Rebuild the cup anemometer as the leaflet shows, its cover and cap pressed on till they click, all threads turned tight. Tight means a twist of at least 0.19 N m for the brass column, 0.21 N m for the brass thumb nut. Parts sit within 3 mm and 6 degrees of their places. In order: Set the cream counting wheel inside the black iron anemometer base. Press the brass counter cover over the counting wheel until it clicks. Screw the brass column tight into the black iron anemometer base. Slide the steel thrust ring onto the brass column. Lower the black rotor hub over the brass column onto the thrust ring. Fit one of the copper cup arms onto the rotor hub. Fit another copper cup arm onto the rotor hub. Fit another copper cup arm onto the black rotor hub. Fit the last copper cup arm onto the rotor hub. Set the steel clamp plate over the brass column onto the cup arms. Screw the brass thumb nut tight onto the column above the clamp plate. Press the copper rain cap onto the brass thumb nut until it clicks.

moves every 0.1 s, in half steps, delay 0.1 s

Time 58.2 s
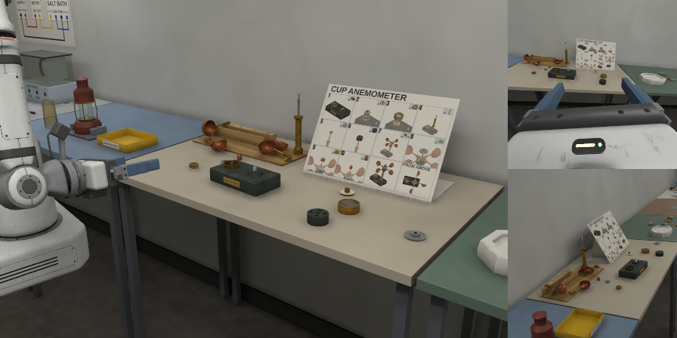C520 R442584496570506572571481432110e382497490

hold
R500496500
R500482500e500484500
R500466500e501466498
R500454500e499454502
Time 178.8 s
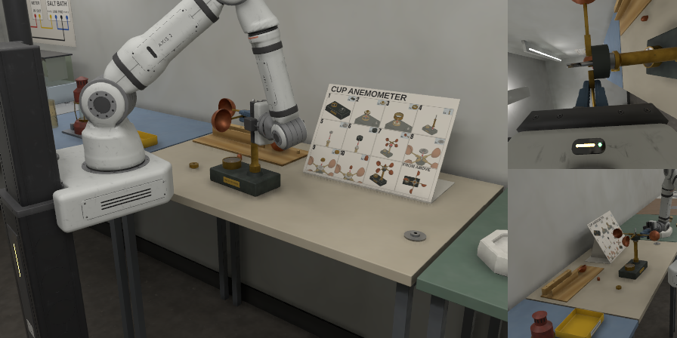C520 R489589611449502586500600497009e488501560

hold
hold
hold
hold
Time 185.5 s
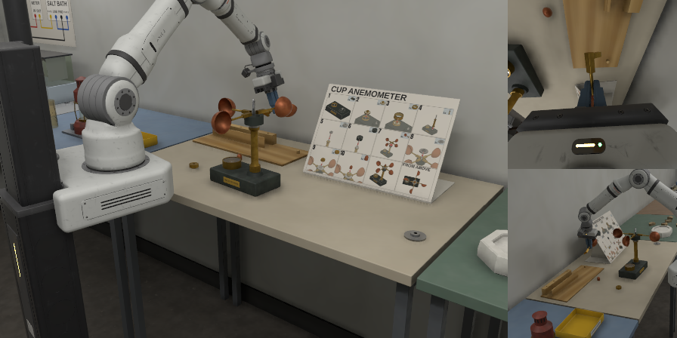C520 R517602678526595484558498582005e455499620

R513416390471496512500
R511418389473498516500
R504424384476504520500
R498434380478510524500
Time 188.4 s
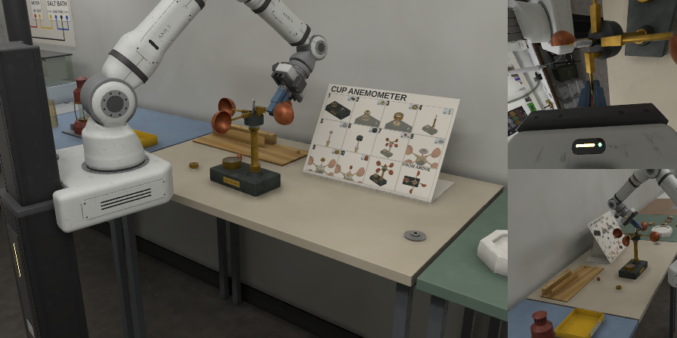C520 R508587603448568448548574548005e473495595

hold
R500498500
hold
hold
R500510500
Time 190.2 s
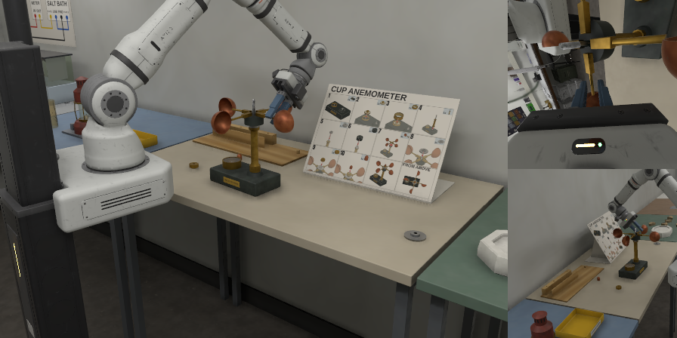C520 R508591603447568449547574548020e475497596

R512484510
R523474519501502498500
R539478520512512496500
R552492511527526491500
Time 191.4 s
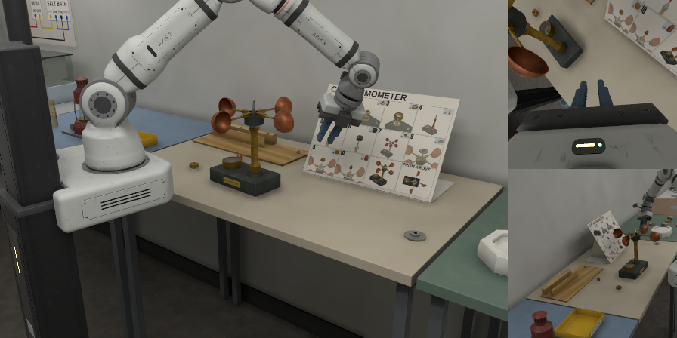C520 R549604583477584548597523506020e487501557

R592548411520576475500
R590548410515574476500
R590548406511574479500
R588548402507576481500
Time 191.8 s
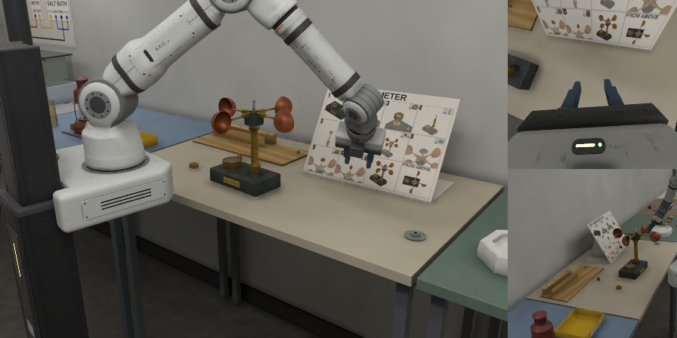C520 R569614564521578560589510456044e490506543

R588548397501576484500
R586550398499574487500
R578552403496568491500
R567554412495560492500
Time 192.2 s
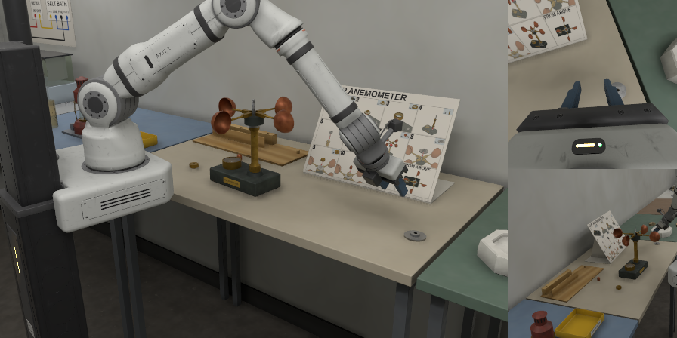C520 R587624543555574539555503417044e494514536

R545546443496540495500
R523538474497520498500
R509524494498508499500
R503514499498504499500
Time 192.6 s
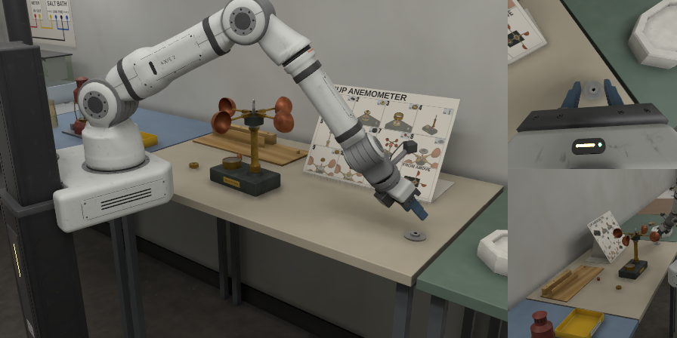C520 R594631535563573527539501408044e497520535

R501504498
hold
R500500500
hold
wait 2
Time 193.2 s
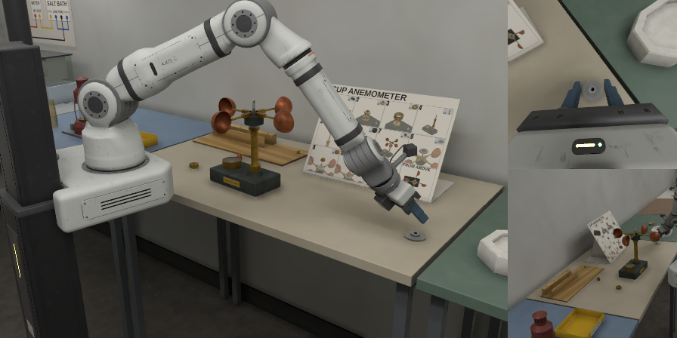C520 R594632535564573526538500407044e497521535

R503516502
R506532506
R507540507
R506538506
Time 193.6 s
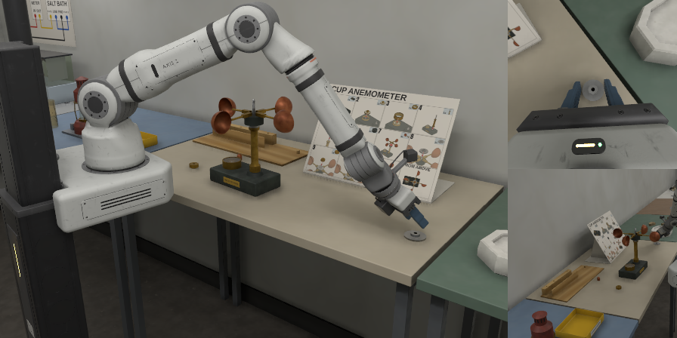C520 R595637535563573526538500407044e499524535

R502534504
R502526501
R500514500
hold
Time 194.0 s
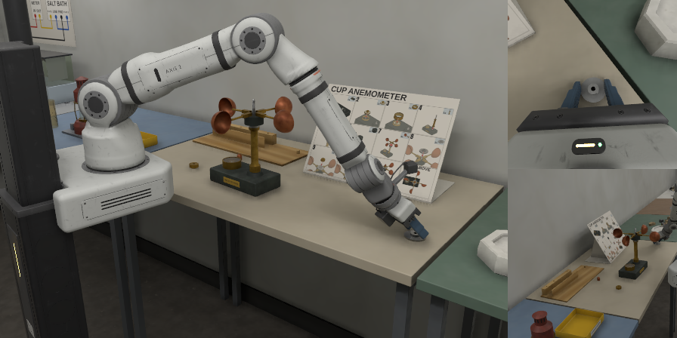C520 R596644536564573526538500407044e501529535

hold
R500500500500500500460
R500500500500500500460
R500500500500500500460
R500498500500500500464
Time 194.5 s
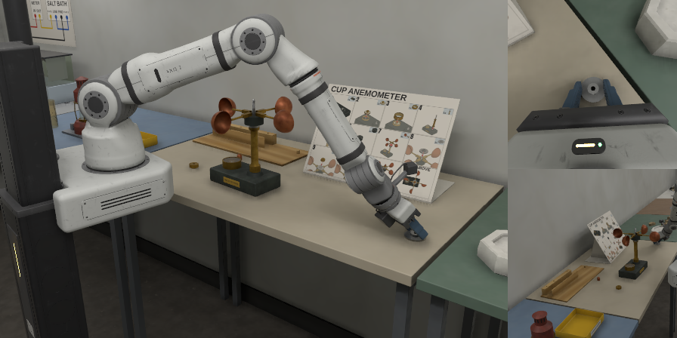C520 R596644536564573526538500407031e501530535

hold
hold
hold
hold
R498478503
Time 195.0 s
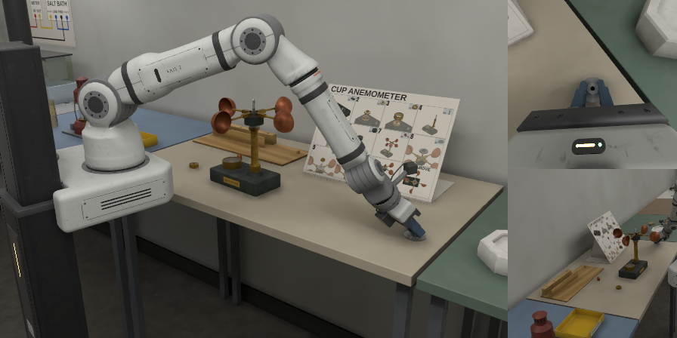C520 R596644536564573526538500407021e501530535

R491454511502498501500
R471432531501492503500
R447424554502486504500
R434420572502480504500
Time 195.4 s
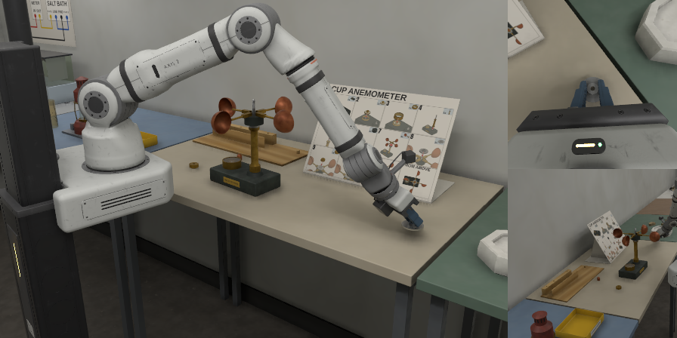C520 R592633541562573528541501409021e496517539

R425422578502478504500
R423424581504478505500
R421424585504476505500
R419426584503476502500
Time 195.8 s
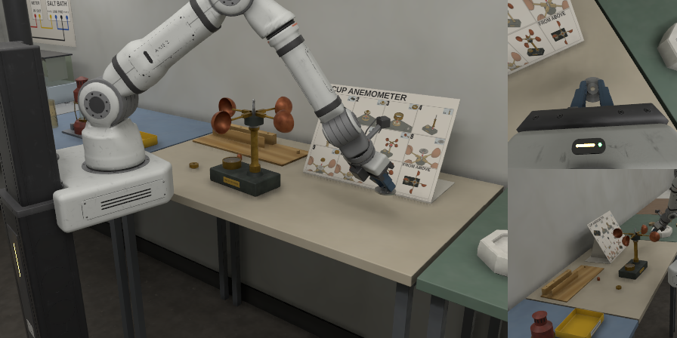C520 R576617557555574538554504416021e485499546

R420426582503476499500
R420424582503476499500
R420424582503476499500
R420426582504476498500
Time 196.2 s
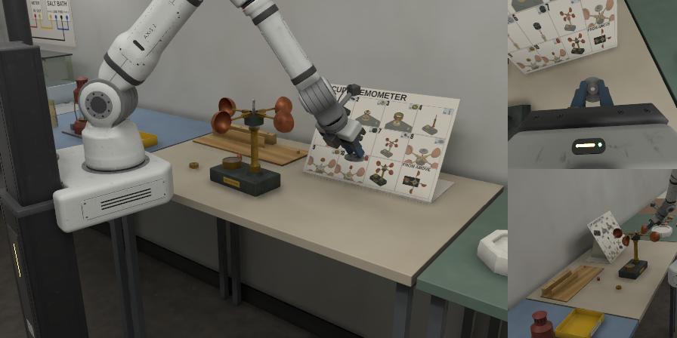C520 R559601574548573548568504426021e470485553

R418426581503476495500
R417424580503474495500
R415426579503474495500
R408430574503474495500
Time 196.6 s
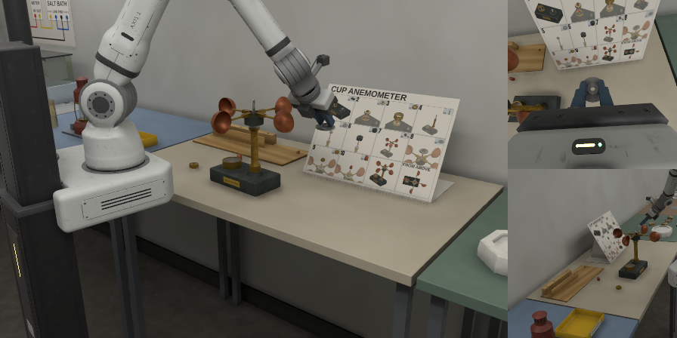C520 R543587589542571556578503438021e457477558

R401438567502474494500
R388454554499474497500
R377472541496472500500
R375488533494474501500
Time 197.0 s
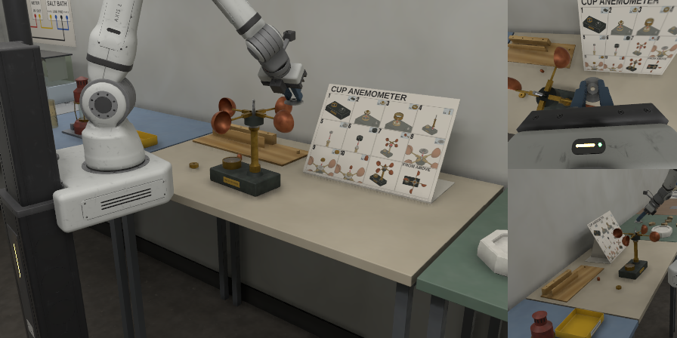C520 R519574604532570564589500455021e432468562

R382496525496476502500
R411500517498482503500
R444500510498488503500
R472502506499492502500
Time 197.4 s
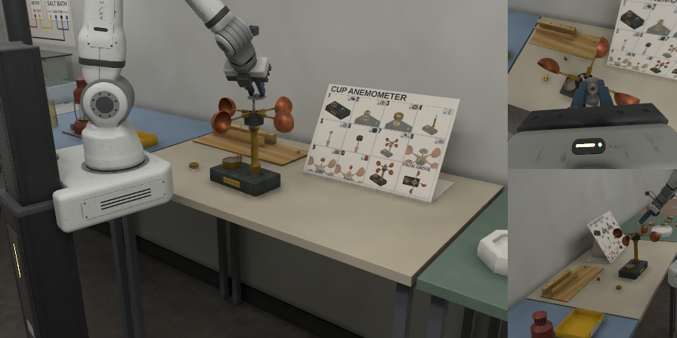C520 R498573608523572566595500468021e420466561

R486502503
R494500501500498500500
hold
hold
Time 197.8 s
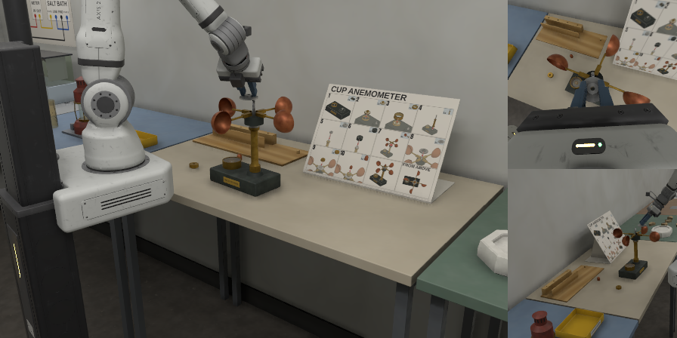C520 R494574609520572566596500471021e418466561

hold
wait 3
R507500516
R512502534
R514506545
